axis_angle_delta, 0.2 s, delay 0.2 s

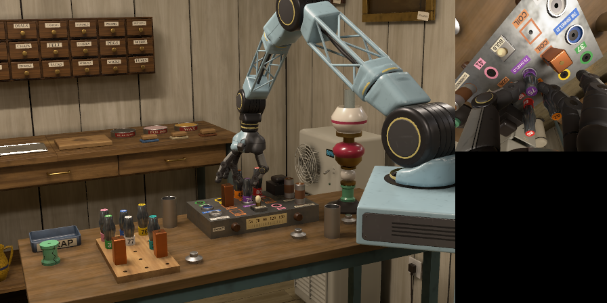R 639 -523 144, 7 -1 -100, 100 -6 7, 21, tips 0 -23 174, 30 95 176, 0 22 177, -30 95 176. Base. Camera 44 1346 669, 33 -92 -21, -94 -33 -3

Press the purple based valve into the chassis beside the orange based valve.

position: 0.0 0.0 0.0; rotation: -0.44 0.90 -0.09 0.1; gripper: 3.2; thumb: 0.0 -0.5 0.0; index: 0.0 0.0 0.0; middle: 0.0 0.6 0.0; ring: 0.0 0.0 0.0
